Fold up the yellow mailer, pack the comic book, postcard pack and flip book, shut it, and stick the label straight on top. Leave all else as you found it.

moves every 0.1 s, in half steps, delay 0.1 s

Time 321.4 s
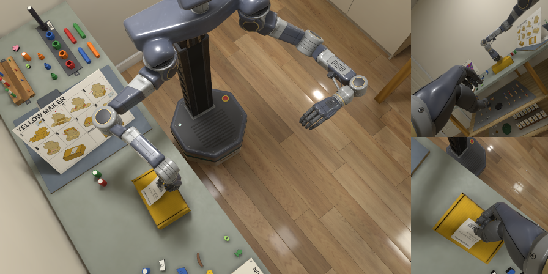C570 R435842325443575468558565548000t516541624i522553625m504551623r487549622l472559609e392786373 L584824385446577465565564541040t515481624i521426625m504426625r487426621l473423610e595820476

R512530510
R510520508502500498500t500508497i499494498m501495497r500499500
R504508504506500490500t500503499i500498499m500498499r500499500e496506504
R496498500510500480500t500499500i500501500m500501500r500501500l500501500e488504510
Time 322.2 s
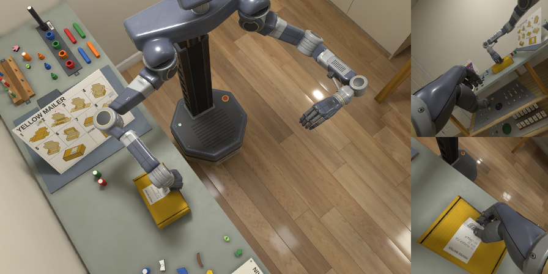C570 R438849326458588477570547553000t516539624i522554625m504553624r487550622l472560609e390793376 L584824385446577465564564541040t515481624i521426625m504426625r487426621l473423610e595820476

R490500498518504468500t499493501i500509501m500507501r501507500
R492504500518504468500i500509501m500507501r500507499l500502500
R494506500518504468500t500495501i499509501m500505501r500508500l500501501
R494506500518506468500t500497500i499507500m500503500r500507500l500501501e508520500
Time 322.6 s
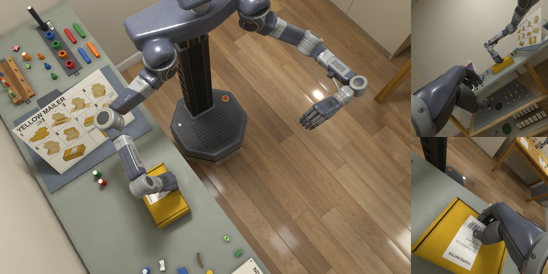C570 R437849325482598490581520555011t515534624i522560625m504560625r488556621l472564609e389799378 L584824385446577465564564541040t515481624i521426625m504426625r487426621l473423610e595820476

R496506502516504472500i499505500m500502500
R498504502512502478500t500496500i499506500m500504500r500506500l501504500
R504504504508502488500t500495500i500506500
R508504506506500494500t500493500i500508500m500505500r500505500l500505500
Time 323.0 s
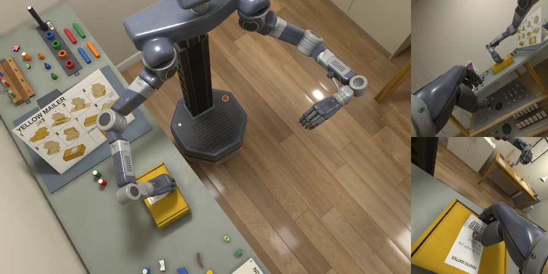C570 R436850325503600502584496554018t515531624i520565625m504563625r488563621l472565610e391803379 L584824385446577465565564541040t515481624i521426625m504426625r487426621l473423610e595820476

R506504506504500496500t500493500i500502500m500504500r500504500l500504500
R506502506t500495500i500499500
R504490506498500504500
R498478502492500512500t500503500i501500500
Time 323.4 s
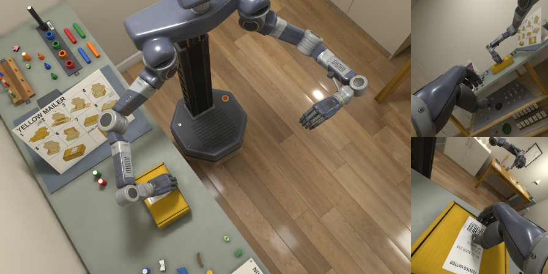C570 R438850326507600505584492553031t515523624i520571625m504568625r488569621l472571609e391804378 L584825385446577465564564541040t515481624i521426625m504426625r487426621l473423610e595820476

R484476496488500518500t500510499i500499500m500498500
R470484490484500522500t501515497i500496499m500497499
R448492481484500524500t500501500i500499500m501500500e488466500
R430494471484500524500t500495501i500501500m500501500e490464498
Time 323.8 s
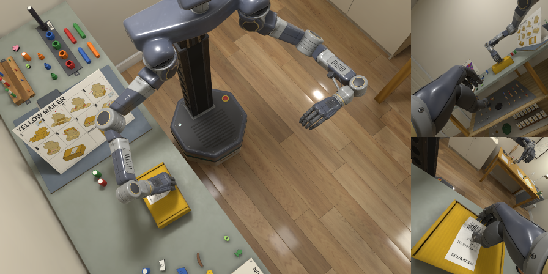C570 R434846325495600497584506553022t515531623i521569625m504567625r487569621l473571609e389800379 L584824385446577465564564541040t515481624i521426625m504426625r487426621l473423610e595820476

R422494467486500522500i500501501m500502501e492468502
R426496469486500520500
R440500477488500518500
R458504487490500514500
